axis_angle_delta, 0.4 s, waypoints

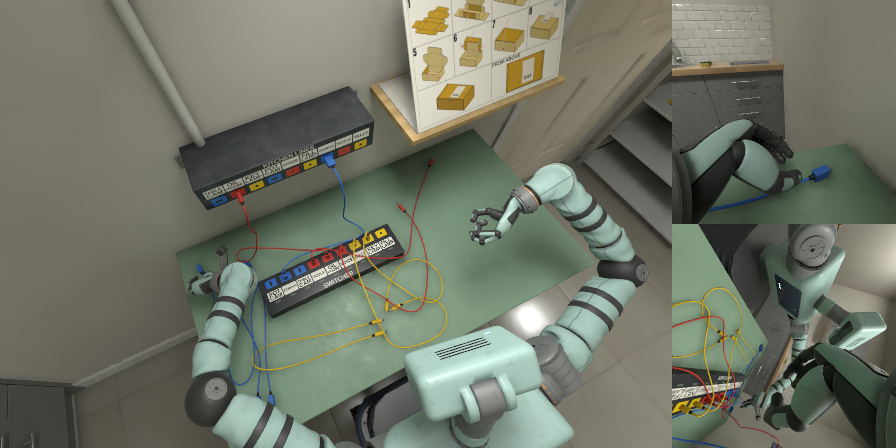R 457 -248 1077, 56 66 -50, -77 64 0, 13, tips 14 21 91, 14 58 92, 5 36 62. L 721 420 877, 67 11 -74, 16 -99 0, 18, tips 13 -25 104, 18 -54 105, 3 -57 105. Base. Camera 249 180 1806, 43 -18 -88, -43 -90 -3

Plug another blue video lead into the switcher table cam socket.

right position: 0.0 -0.1 0.0; gripper: 1.4; thumb: 0.0 0.0 0.0; index: 0.0 0.0 0.0; middle: 0.0 0.0 -0.1
left position: 0.0 0.0 0.0; rotation: -0.41 -0.77 0.48 0.1; gripper: 2.3; thumb: -0.1 0.3 0.1; index: 0.0 -0.2 0.0; middle: 0.0 0.0 0.0
base: 0.0 0.0 0.0
